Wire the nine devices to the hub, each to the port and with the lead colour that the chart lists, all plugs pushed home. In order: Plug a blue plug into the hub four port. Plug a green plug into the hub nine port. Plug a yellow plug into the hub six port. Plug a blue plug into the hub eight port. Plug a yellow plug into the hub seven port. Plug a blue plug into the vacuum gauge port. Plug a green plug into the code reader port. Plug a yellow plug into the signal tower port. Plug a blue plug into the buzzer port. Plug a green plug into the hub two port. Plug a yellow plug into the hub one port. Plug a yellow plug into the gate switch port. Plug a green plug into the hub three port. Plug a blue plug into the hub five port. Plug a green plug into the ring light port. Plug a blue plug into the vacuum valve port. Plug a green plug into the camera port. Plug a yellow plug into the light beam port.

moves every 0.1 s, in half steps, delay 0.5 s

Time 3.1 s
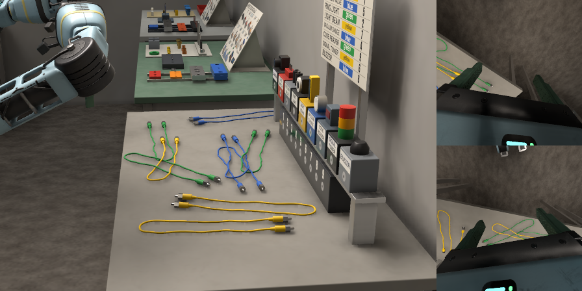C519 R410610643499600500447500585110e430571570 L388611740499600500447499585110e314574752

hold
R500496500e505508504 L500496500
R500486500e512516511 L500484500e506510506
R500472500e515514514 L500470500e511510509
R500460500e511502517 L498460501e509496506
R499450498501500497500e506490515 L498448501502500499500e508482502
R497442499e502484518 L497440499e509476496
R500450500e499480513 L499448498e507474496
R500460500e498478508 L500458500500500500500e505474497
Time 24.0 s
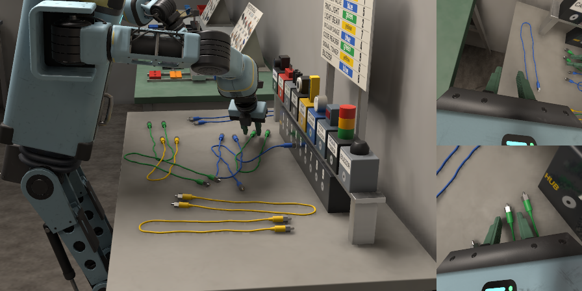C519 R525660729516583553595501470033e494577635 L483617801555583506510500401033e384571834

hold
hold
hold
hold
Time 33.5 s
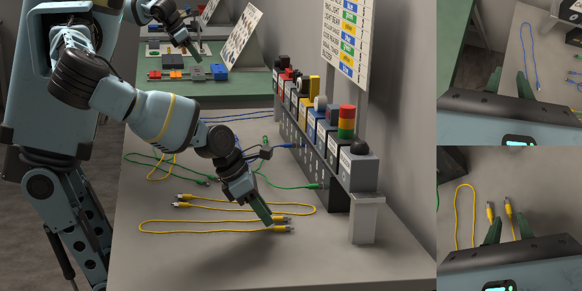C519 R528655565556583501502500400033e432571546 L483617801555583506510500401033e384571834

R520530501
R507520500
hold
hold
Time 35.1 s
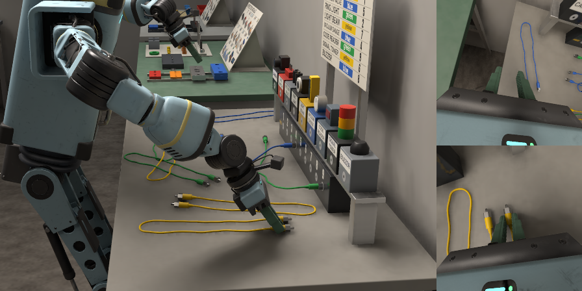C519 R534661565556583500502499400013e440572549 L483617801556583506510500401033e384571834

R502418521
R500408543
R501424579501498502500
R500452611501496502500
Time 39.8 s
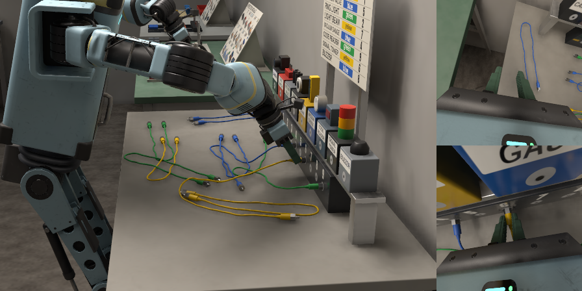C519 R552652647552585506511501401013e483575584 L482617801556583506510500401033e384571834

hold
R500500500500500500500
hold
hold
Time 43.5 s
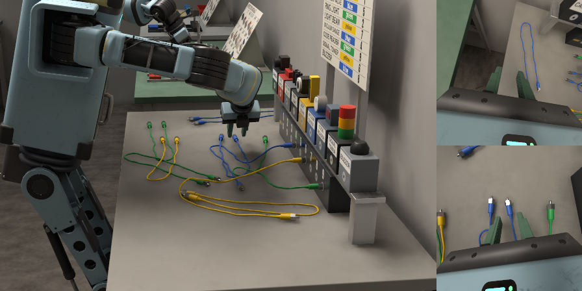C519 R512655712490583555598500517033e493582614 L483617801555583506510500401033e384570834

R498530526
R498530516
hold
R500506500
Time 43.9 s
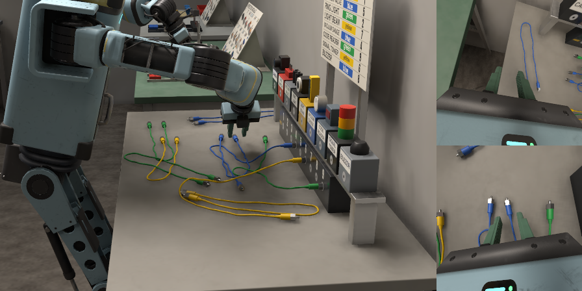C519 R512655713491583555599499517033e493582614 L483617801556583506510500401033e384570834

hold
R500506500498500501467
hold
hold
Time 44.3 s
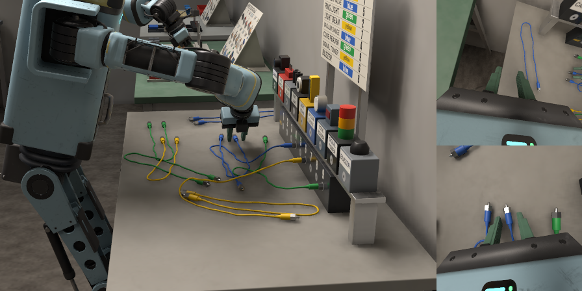C519 R512661718491583555599500517033e493586620 L483617801555583506510500401033e384570834

hold
hold
hold
hold
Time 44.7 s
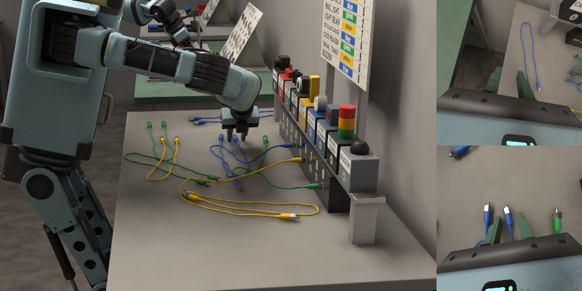C519 R511661718490583555599500517032e493586620 L483617801556583506510500401033e384570834

hold
R504480502
R503450501501502497500
R505416489502508499500
R508400468500514500500
R514412435500530500500e494420427
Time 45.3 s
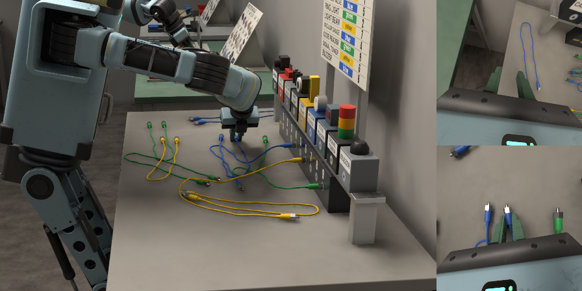C519 R511661718490583555598501517013e493586620 L483617801556583506510500401033e384570834

R521438403500544500500e482424409
R525468384501552502500e470444399
R528490374499558503500
R527504373498560501500
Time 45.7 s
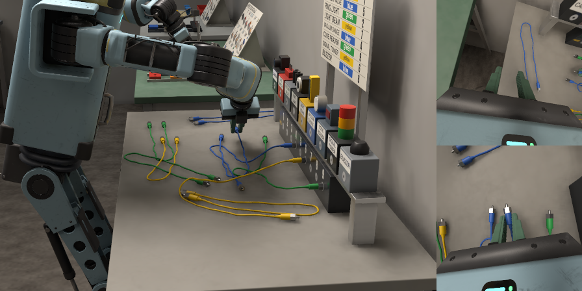C519 R512651717492583555599500514013e494579617 L483617801556583506510500401033e384571834

R529502372500560500500
R528504370500560500500e444506414
R528506370498560501500e444508424
R529504372498560501500e444510432
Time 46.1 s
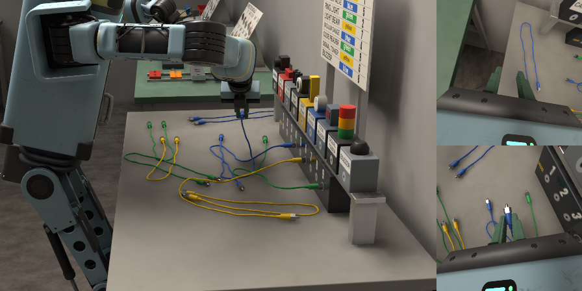C519 R516637701507583555599499490013e490563598 L483617801556583506510500401033e384571834

R529508372498558501500e445514440
R531506371498560501500e448512448
R533506371500560500500e453510459
R541520378498556501500e468514474
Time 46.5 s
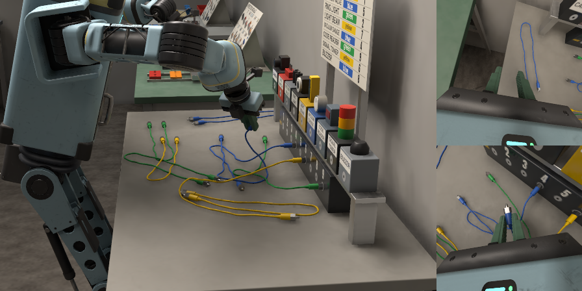C519 R523637670532583546582500443013e479562578 L483617801556583506510500401033e384571834

R552530392497550499500e489514491
R565546425497536499500e516518513
R567554460500522500500e535522530
R559544487
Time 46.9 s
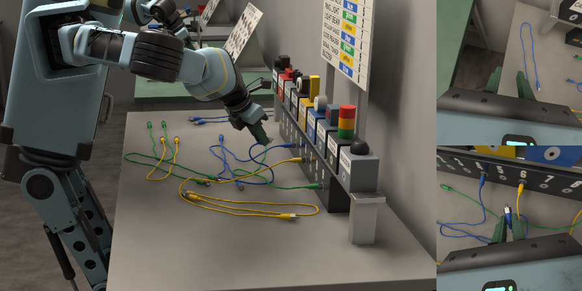C519 R530638642548584527549500413013e466565564 L483617801556583506510500401033e384571834

R539536500
R521518505
hold
hold
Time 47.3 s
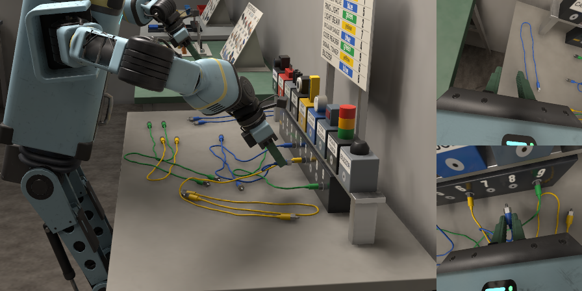C519 R541645619553584507514499401013e464568562 L483617801555583506510500401033e384571834

R499500503500500500500
hold
hold
hold
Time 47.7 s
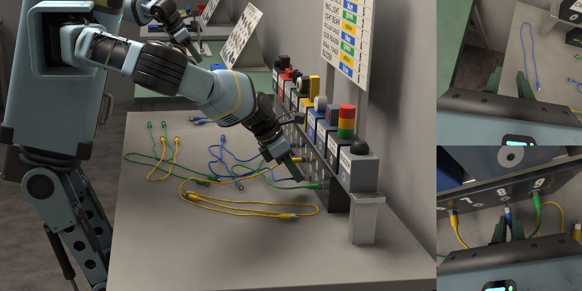C519 R550653617554584505510500401013e469571567 L483617801555583506510500401033e384570834

R503496498
R509494496
R513494498
R513498501
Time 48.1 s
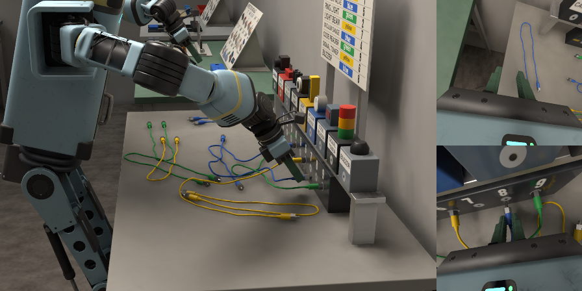C519 R550653617554584505510500401013e470571567 L483617801556583506510500401033e384570834

R514500500
R514500503
R513496501
R510496500
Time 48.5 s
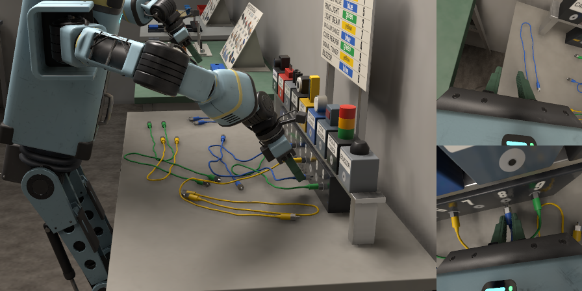C519 R551652617554584505510500401013e470571567 L483617801556583506510500401033e384570834

hold
hold
R513496501
R520496501
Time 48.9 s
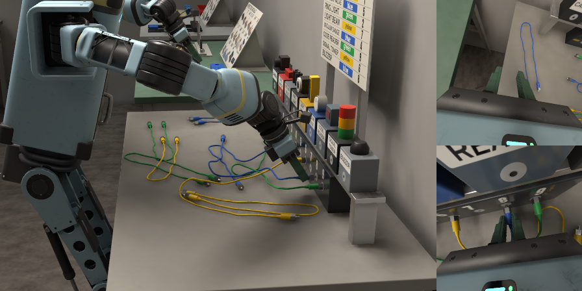C519 R553652617553585505510500401013e471571569 L483617801556583506510500401033e384570834

R524496503
R526496502
R520496501
R517496500
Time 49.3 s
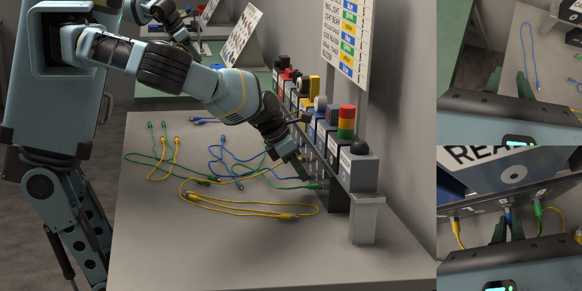C519 R553652617553585505510500401013e471571569 L483617801556583506510500401033e384570834

R507496500
R497496499
R496496501
hold
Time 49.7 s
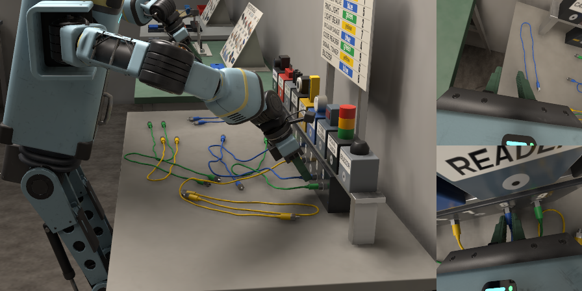C519 R555652617552585505510500401013e472571570 L483617801556583506510500401033e384570834

hold
hold
hold
hold
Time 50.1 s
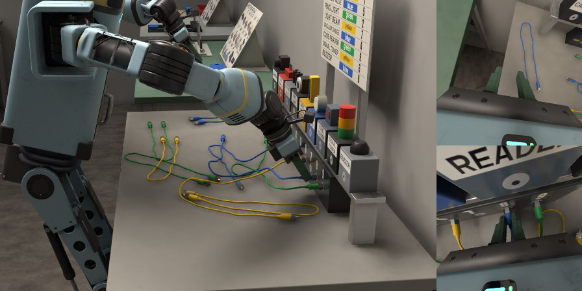C519 R555652617553585505510500401013e472572569 L483617801556583506510500401033e384570834

hold
hold
R498498501
hold
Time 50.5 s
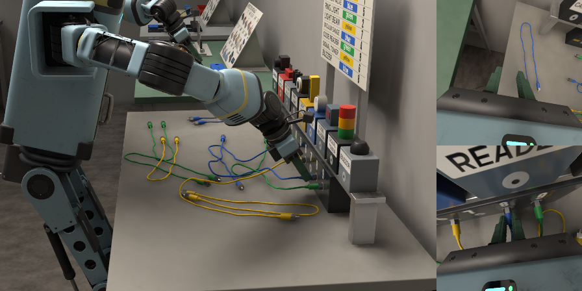C519 R555652617554584505510499401013e472572569 L483617801555583506510500401033e384570834

hold
hold
hold
R500500500
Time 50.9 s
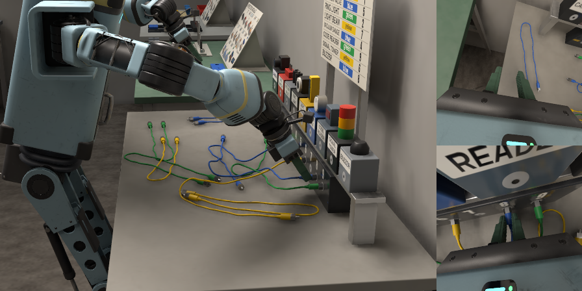C519 R555652617554584505510500401013e472572569 L483617801555583506510500401033e384570834

hold
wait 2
R500500500500500500513
hold
hold
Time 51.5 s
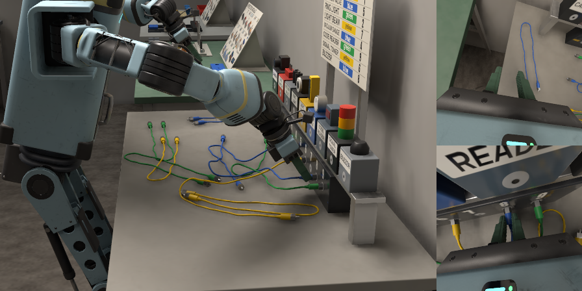C519 R555652617554584505510500401013e472572569 L483617801556583506510500401033e384570834

hold
R494492499500500500507
R479470497
R462450497
R443446495
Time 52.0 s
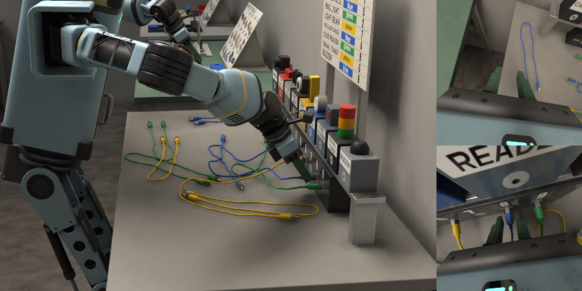C519 R555652617554584505510500401026e472572569 L483617801555583506510500401033e384570834

R431458494500494500500
R431480494501476502500
R436496495501458502500e441488460
R446502495500448500500e446484467
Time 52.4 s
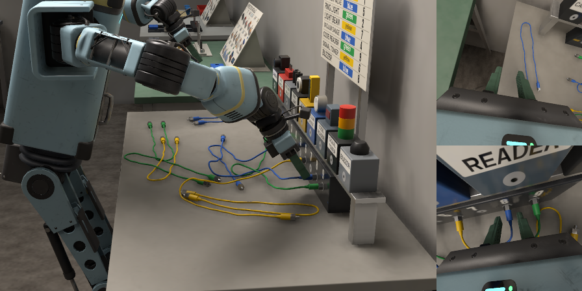C519 R552648617554584505510499401033e470571567 L483617801555583506510500401033e384570834

R456502496500444500500
R462502497501442502500
R464502497501442502500
R467502498500444500500
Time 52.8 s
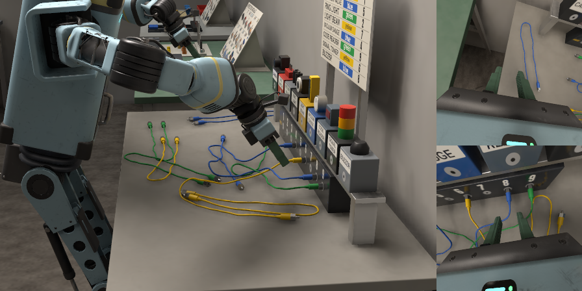C519 R537640616553584512522500402033e459568558 L483617801556583506510500401033e384570834

R469502497500446500500
R466500496500442500500
R464500497500438500500
R462500497500436500500e500518500
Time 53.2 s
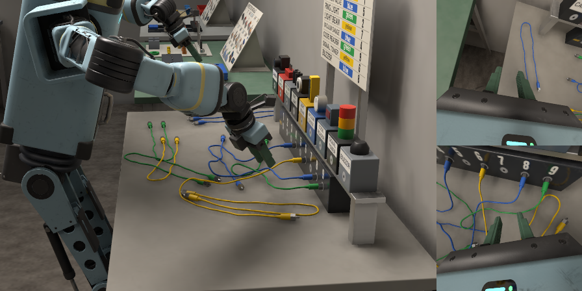C519 R528641615543584533560500420033e448566552 L483617801556583506510500401033e384570834

R455502494501428502500e504522502
R448504492501416502500e517514508
R448500494500412500500
R448502494500410500500
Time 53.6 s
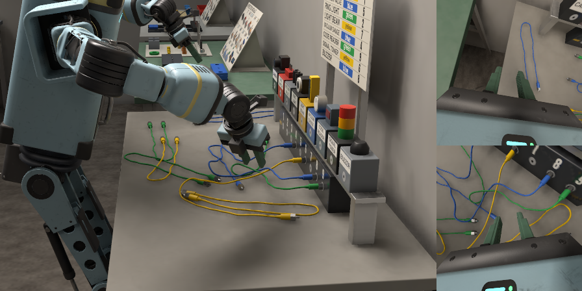C519 R521641614527584548588500452033e444567550 L483617801556583506510500401033e384570834

R448500494501410502500
R447502493499410503500
R447506493498410501500e540498524
R447514493498414501500e537498523
